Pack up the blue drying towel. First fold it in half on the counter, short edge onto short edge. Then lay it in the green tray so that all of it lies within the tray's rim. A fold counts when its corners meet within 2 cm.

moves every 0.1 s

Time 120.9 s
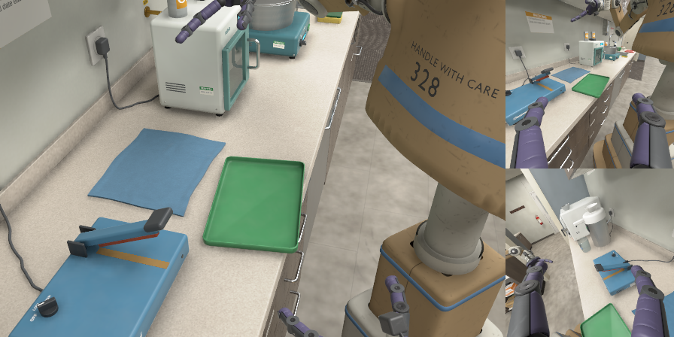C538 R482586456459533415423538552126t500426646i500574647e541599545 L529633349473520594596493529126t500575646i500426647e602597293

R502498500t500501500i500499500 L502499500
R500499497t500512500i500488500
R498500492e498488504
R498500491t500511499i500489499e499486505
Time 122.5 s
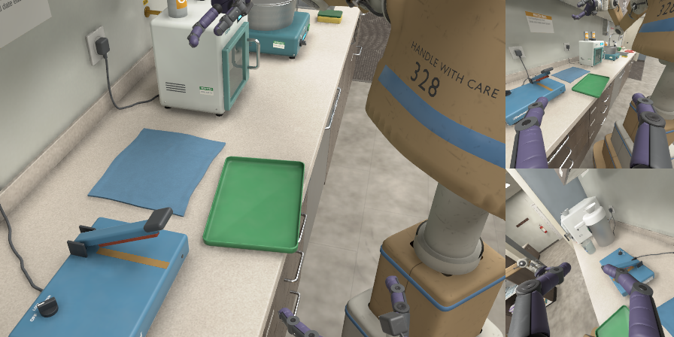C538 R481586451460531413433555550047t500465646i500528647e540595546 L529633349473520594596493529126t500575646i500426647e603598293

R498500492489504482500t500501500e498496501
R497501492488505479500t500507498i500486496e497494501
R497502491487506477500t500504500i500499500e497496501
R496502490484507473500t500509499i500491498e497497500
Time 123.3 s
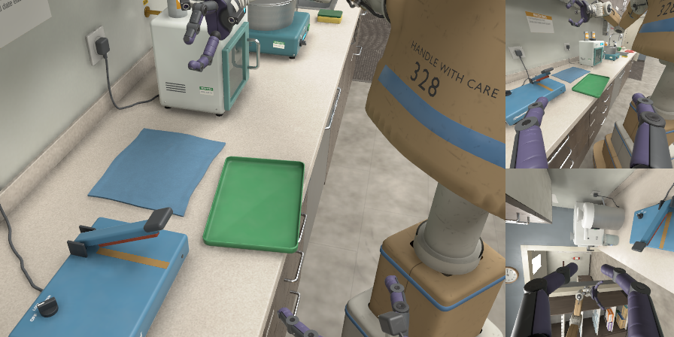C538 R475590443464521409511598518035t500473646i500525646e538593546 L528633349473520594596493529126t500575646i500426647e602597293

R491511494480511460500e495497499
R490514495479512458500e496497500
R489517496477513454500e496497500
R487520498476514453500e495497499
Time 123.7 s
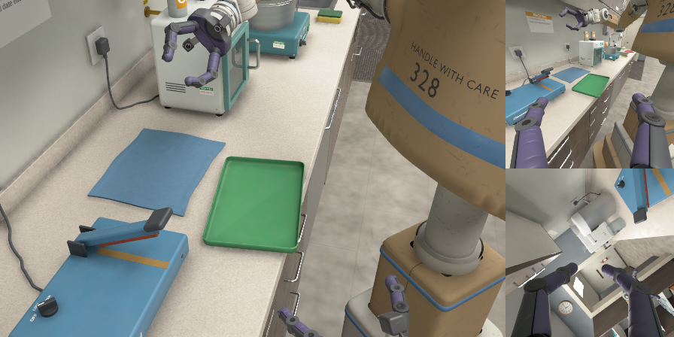C538 R469597441460516410568571482036t500473646i500526646e536592546 L529633349473520594596493529126t500575646i500426647e603598293

R487524501476515453500e496497499
R488527503476515451500e495497499
R489530506475516451500e495497499
R490533510475518452500e496496500
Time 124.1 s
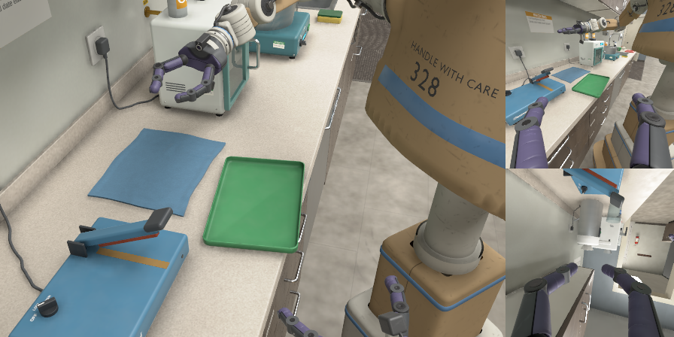C538 R463610443451517415586497450036t500473646i500526646e535591546 L528633349473520594596493529126t500575646i500426647e602597293

R491536513474520451500e496496500
R493538516473521452500e496498499
R495541520472522453500e496497499
R497542524473523455500e496497499
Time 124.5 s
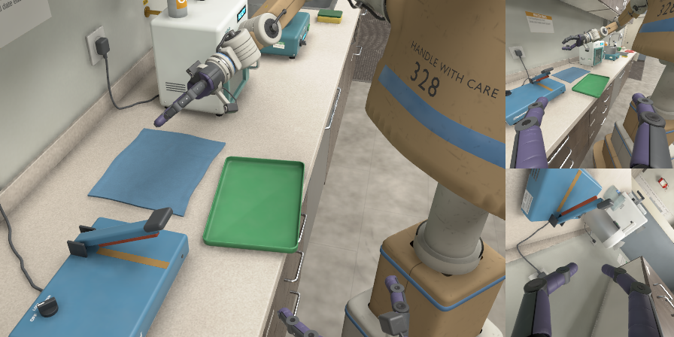C538 R459628451439524424540427445036t500473646i500526646e534589546 L529633349473520594596493529126t500575646i500426647e602597293

R500542527473525457500e497497500
R503541530473526460500e497497500
R506541533472527462500e496496500
R508538535473528465500e496497499
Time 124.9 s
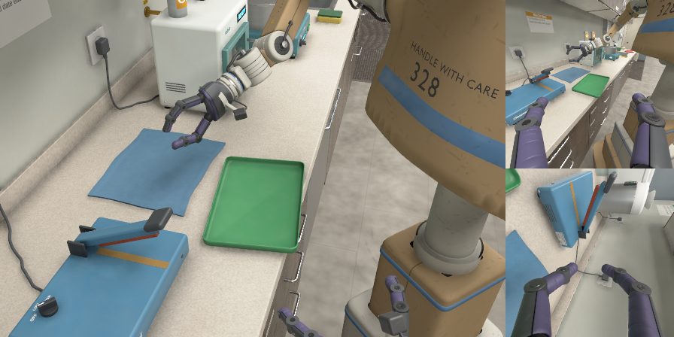C538 R460647465430534438473406479036t500473646i500526646e533588546 L529633349473520594596493529126t500575646i500426647e602598293

R510535537474528468500e498497500
R513533539475528471500e499498500
R515530540476528474500e499498500
R516525540477528477500e499498500
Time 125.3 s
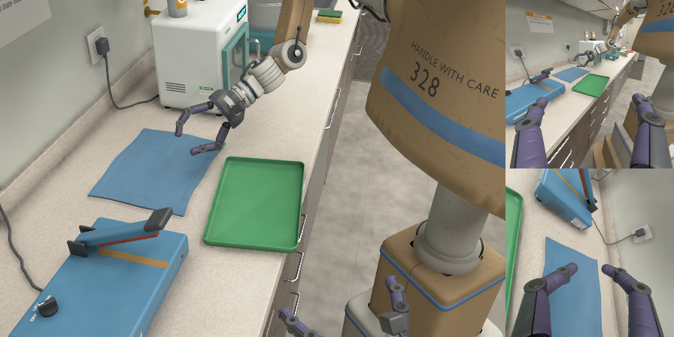C538 R465661482424545453438427530036t500473646i500526646e532586546 L529633349473520594596493529126t500575646i500426647e602597293

R517522540478528480500e500499500
R517519539478527483500e500500500
R516515537480525486500e500499500
R516511536482524488500e500499500
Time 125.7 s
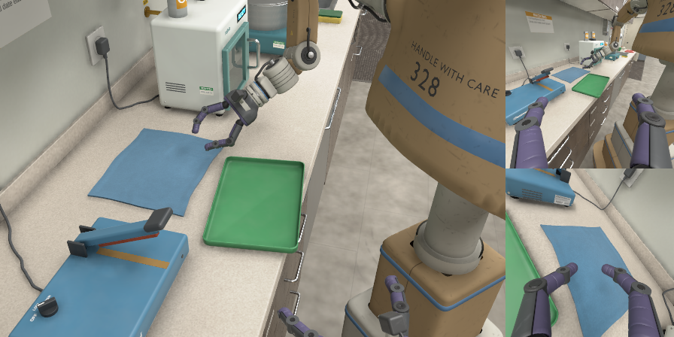C538 R472670499421552468444459572036t500473646i500526646e531585546 L529633349473520594596493529126t500575646i500426647e602597293

R516508533483523490500e501498501
R515506530485521492500e500500500
R514503528486519494500
R512502526488517495500
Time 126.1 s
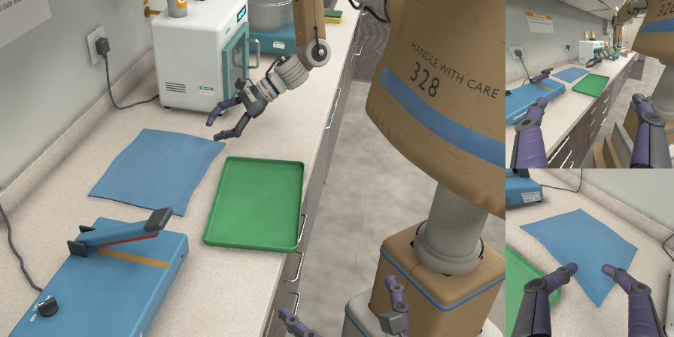C538 R477673513420556479465483592036t500473646i500526646e531584546 L528633349473520594596493529126t500575646i500426647e602597293

R512501523489515496500
R510499519491512497500
R508499516493510498500e497498499
R506498512494508499500
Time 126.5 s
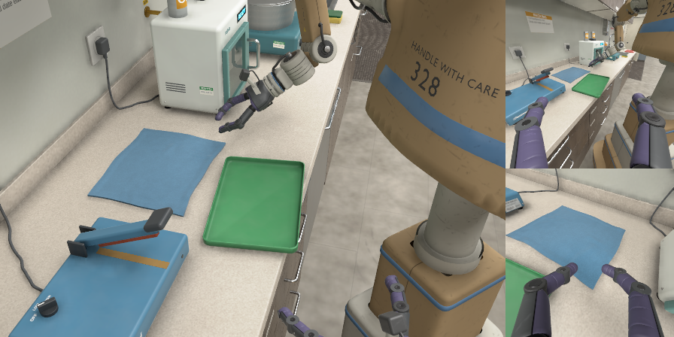C538 R481673521419557486480497598036t500473646i500526646e531583546 L529633349473520594596493529126t500575646i500426647e602597293

R505498508496506499500
R505499505498504499500
hold
hold
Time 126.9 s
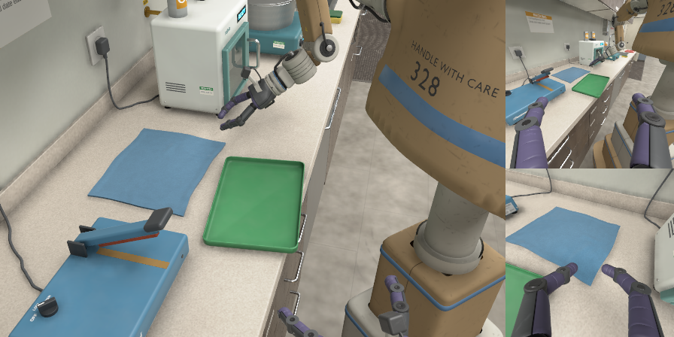C538 R482673523419558488485500599036t500473646i500526646e531583546 L529633349473520594596493529126t500575646i500426647e602597293

hold
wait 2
R502497499
R502496499
hold
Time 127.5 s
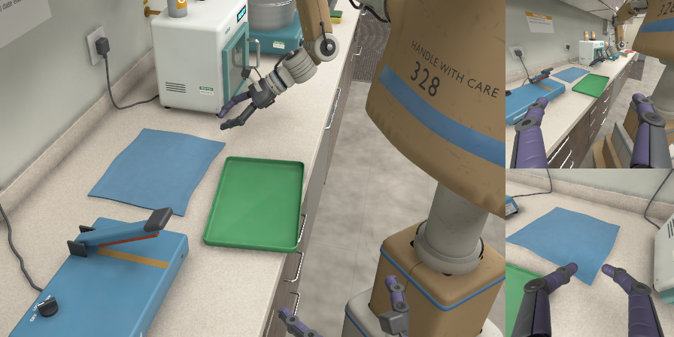C538 R482673522419558488485500599036t500473646i500526646e531582546 L529633349473520594596493529126t500575646i500426647e602597293

hold
R501500500
R498510499 L502499500
R495521498e513519501
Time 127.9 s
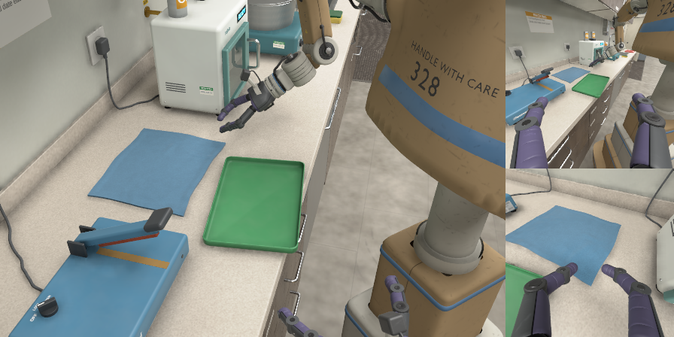C538 R481676522419557488485500599036t500473646i500526646e532584546 L529633349473520594596493529126t500575646i500426647e602597293

R495525498
R496524498
R498519499
R500516499
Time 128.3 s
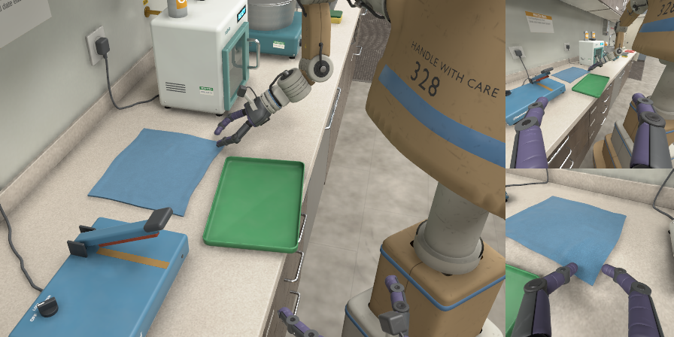C538 R479686522419557488485500599036t500473646i500526646e539594546 L529633349473520594596493529126t500575646i500426647e602597293

R501515499
R501514499
R502508500
hold
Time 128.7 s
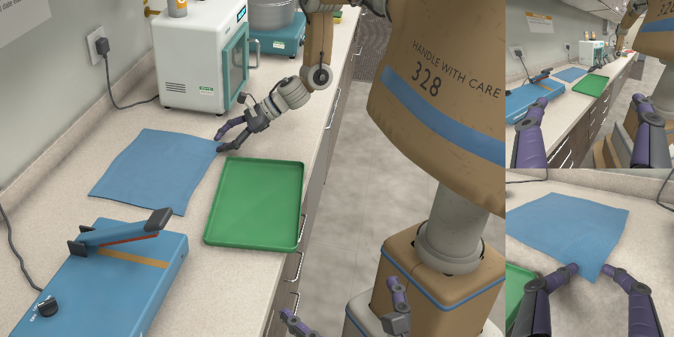C538 R478690521418556487485500599035t500475645i500526646e542599545 L529633349473520594596493529126t500575646i500426647e602597293

Rt500498501
hold
Rt500497501
R503503501
R503501501t500497501
hold
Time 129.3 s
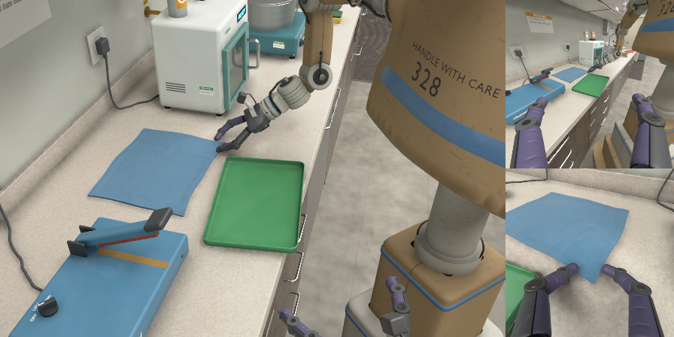C538 R479690521419557487485501599036t500474646i500526646e542598545 L529633349473520594596493529126t500575646i500426647e602597293

Rt500497501
Rt500497501
hold
Rt500503501i500495500
Rt500504500
Rt500505500
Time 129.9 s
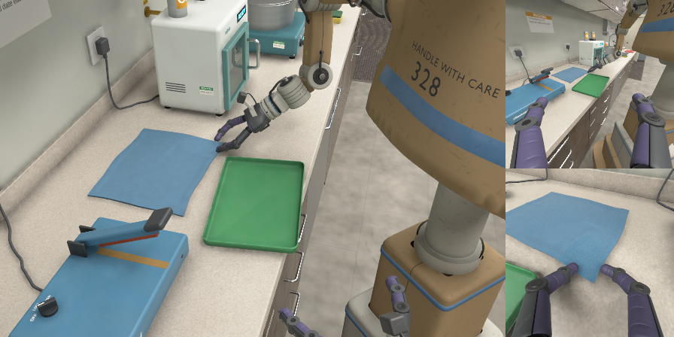C538 R479690521419557487485501599032t500475646i500524646e542598545 L529633349473520594596493529126t500575646i500426647e602597293

Rt500506500i500495500
Ri500495500
Rt500506500
Rt500501499i500495500
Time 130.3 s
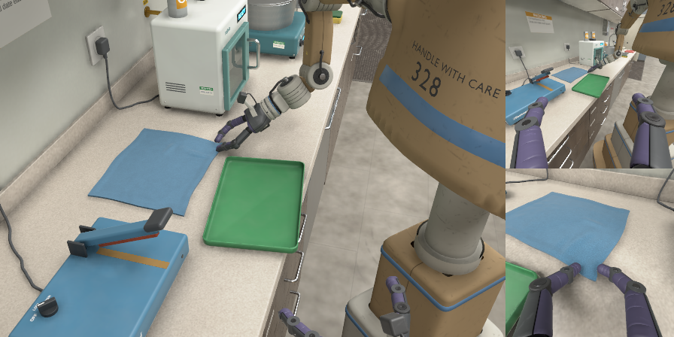C538 R479690521419557487485501599023t500479647i500519647e542598545 L529633349473520594596493529126t500575646i500426647e602597293

Ri500495500
Ri500495500
Ri500495500
Rt500499500i500495500
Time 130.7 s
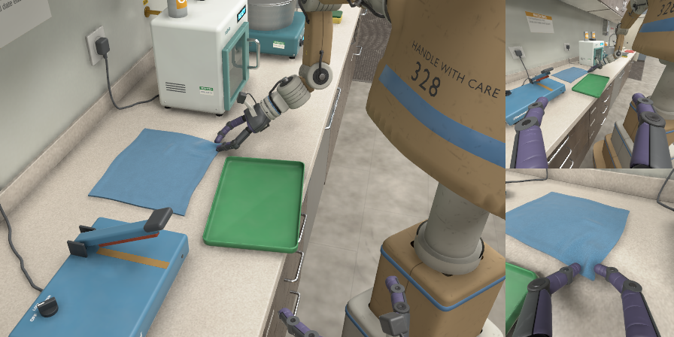C538 R479690521419557487485501599019t500478646i500514647e542598545 L529633349473520594596493529126t500575646i500426647e602597293

Ri500495500
Ri500495500
Ri500495500
Rt500499501i500494500
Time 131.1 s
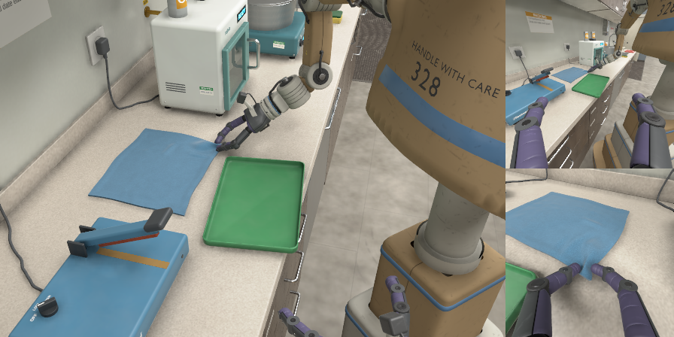C538 R479690521419557487485500599014t500478645i500509647e542598545 L529633349473520594596493529126t500575646i500426647e602597293

Ri500494500
Ri500494499
Rt500504499i500492496
Rt500516494i500478487
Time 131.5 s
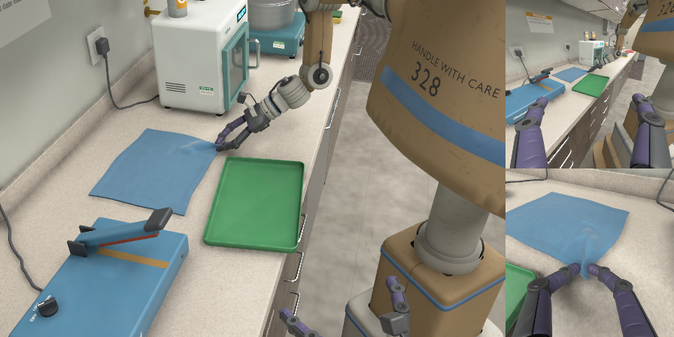C538 R479690521419557487485500599008t500478646i500502646e542598545 L529633349473520594596493529126t500575646i500426647e602597293

Rt500526488i500467476
R502501502t500528487i500467474
Rt500527487
hold
hold
